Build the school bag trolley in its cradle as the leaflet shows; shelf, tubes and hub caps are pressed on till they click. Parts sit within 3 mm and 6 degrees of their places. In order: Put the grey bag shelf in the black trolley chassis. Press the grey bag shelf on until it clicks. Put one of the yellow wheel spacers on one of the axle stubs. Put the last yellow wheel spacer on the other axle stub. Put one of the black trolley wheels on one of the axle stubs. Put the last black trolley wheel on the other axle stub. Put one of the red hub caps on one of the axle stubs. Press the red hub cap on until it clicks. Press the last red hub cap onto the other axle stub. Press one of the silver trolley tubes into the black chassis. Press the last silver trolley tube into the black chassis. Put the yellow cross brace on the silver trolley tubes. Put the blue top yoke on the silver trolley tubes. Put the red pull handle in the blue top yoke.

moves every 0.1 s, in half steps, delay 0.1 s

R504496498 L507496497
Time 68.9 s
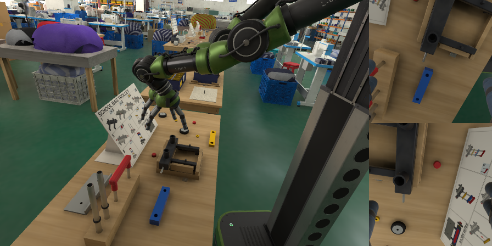C530 R479618466500600500400500492126t500425646i512574647m488574647e543532471 L491609430500600500600500508126t500575645i512426647m488426647e548520397

hold
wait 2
L504498498
R504498500
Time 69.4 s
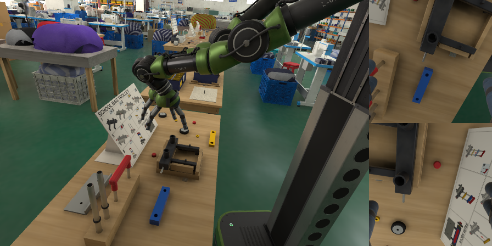C530 R479618466500600500400500492126t500425646i512574647m488574647e543532471 L491609430500600500600500508126t500575645i512426647m488426647e548521397

L504496498
hold
hold
R507502500499498502500 L504498493t500499500i500501500m500501500
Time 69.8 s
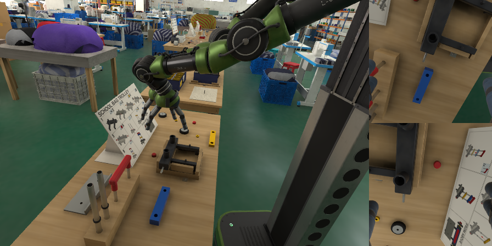C530 R479618466500600500400500492126t500425646i512574647m488574647e543532471 L491609430500600500600500508126t500575645i512426647m488426647e547520397

R520526505496494507500 L498506473503502507500t500491500i500509500m500509500
R538554514492486514500 L489516449504504512500t500488500i500512500m500512500
R566576518489478522500 L483528423508506518500t500489500i500511500m500511500
R592580518486472527500 L481530407507508523500t500489500i500511500m500511500
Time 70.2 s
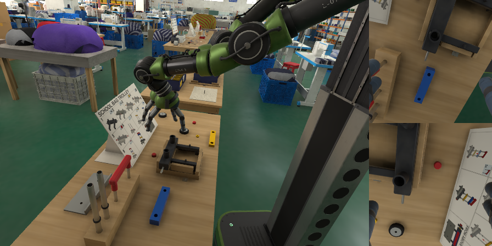C530 R481622467498600498401498489126t500425646i512574647m488574647e546535472 L490610427498600501600502507117t500568646i512434647m488434647e549523395

R616566513485468529500 L485528396507510527500t500489500i500511500m500511500
R630546508486466527500 L494524389508512530500t500489500i500511500m500511500
R638522503489466522500 L507516387507512532500t500489500i500511500m500511500
R641504498491466518500 L517510385507512532500t500489500i500511500m500511500
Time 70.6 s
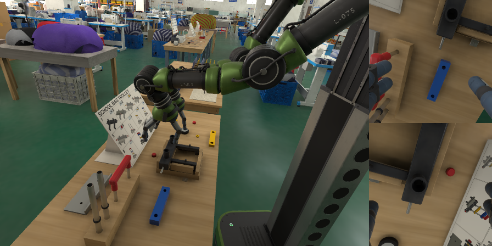C530 R496633470485598489405482474126t500425646i512574647m488574647e571551475 L487615413485599506599515503091t500555646i512447647m488447647e558536385

R640488495494468515500 L530502387503512530500t500489500i500511500m500511500
R640476495495468513500 L538494390501512529500t500489500i500512500m500512500
R638468496497470510500 L543488393500510528500t500489500i500512500m500512500
R637460498498470508500 L546484395499510525500t500488500i500512500m500512500
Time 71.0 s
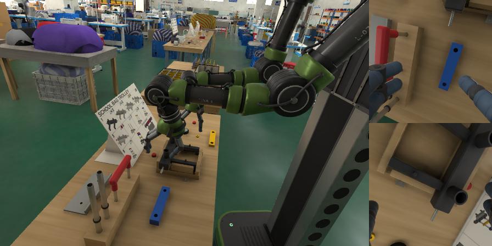C530 R517633469478596481413472459126t500425646i512574647m488574647e599559476 L489616395470595510595531497066t500542646i512459647m488459647e574548374

R633456500497472505500 L545484397499508521500t500488500i500512500m500512500
R627456501498472503500 L539486402499506518500t500487500i500513500m500513500
R612460504499474502500 L532490412499504513500t500487500i500513500m500513500
R592466506500478500500 L524492428498504511500t500496499i500503499m500503499
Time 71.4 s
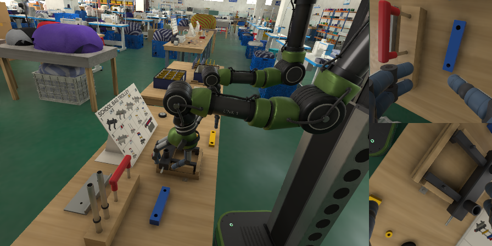C530 R538626469478595476422468446126t500425646i512574647m488574647e622558477 L496614379459590512590542492038t500528646i512473647m488473647e589555368

R561478506 L515496451t500486495i500511497m500511497
R535488504 Lt500497499i500503499m500503499
Lt500486495i500511497m500511497
R504498500500498500500 Lt500502502i500500501m500500501
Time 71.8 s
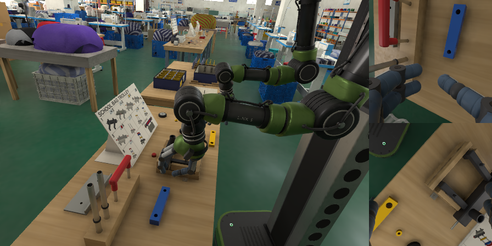C530 R550622470480595474427468439126t500425646i512574647m488574647e634556478 L499613369455588512588546491016t500516643i512483645m488483645e595556366

Lt500496499i500504499m500504499
Lt500489496i500510497m500510497
Lt500504502i500498501m500498501
hold
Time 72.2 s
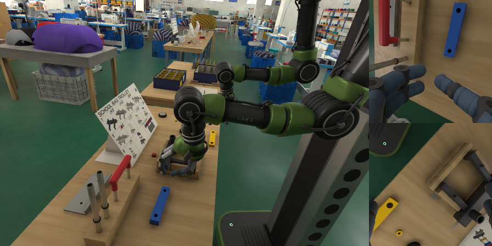C530 R550622470481595474428468439126t500425646i512574647m488574647e634556478 L499613369455588512588546490006t500511643i512488644m488488644e595556366

R503498499 L504498500
R504498500
hold
hold
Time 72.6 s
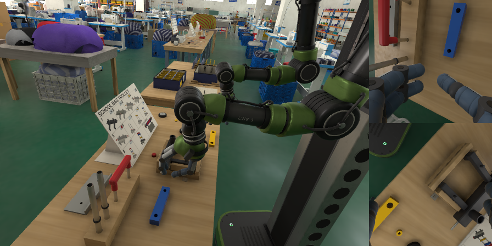C530 R550622470481595474428468438126t500425646i512574647m488574647e634556478 L499613369455588512588546490016t500517645i512484646m488484646e595556366

hold
hold
B505499498
L502498501 B513496494
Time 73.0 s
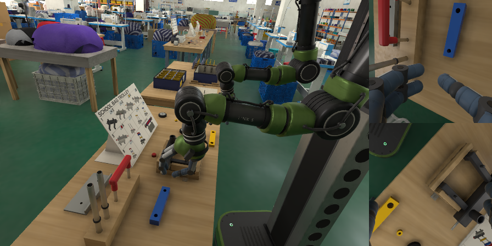C530 R551622470481595474428468439126t500425646i512574647m488574647e635555478 L499613369455588512588546490017t500518646i512484646m488484646e595556366

B523493489
B532490484
B540488480
B547486477
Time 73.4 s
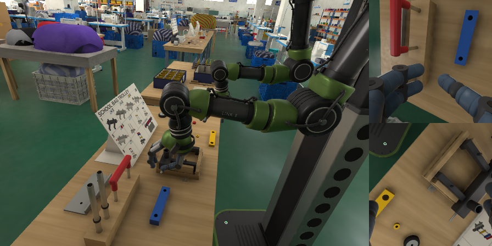C530 R542622475479595475426468441126t500425646i512574647m488574647e628556480 L487612376455588514587547487017t500518646i512484646m488484646e585556369

B552484475
R500500500 B556482473
B558482471
B558482471
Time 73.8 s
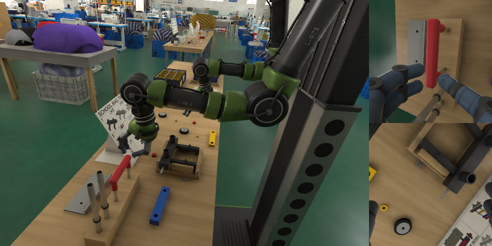C530 R523622487478595477421468447126t500425646i512574647m488574647e610556485 L460613393456588517586546481017t500518646i512484646m488484646e559556378

B557482472
B555483473
B551484475
B545486478
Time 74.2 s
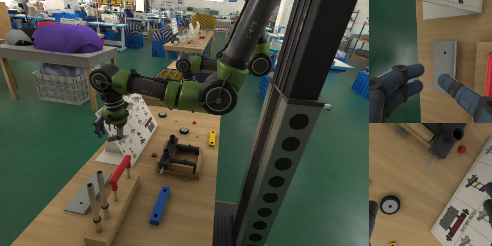C530 R504622502476595478417468454126t500425646i512574647m488574647e591555493 L434613414458588520585546474017t500518646i512484646m488484646e531556390

R505498499500500500500 B538488481
R505498499 L507496497 B530491485
B521494489
B511497494
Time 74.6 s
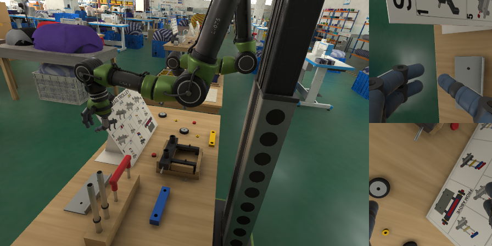C530 R493622512475595479415469458126t500425646i512574647m488574647e578555499 L418613428459589522583546469017t500518646i512484646m488484646e513557400

hold
hold
hold
hold
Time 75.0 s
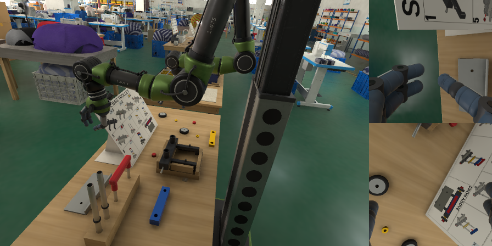C530 R493622513475595480415468459126t500425646i512574647m488574647e576555500 L418612429459588523583546469017t500518646i512484646m488484646e510557402

hold
hold
hold
hold
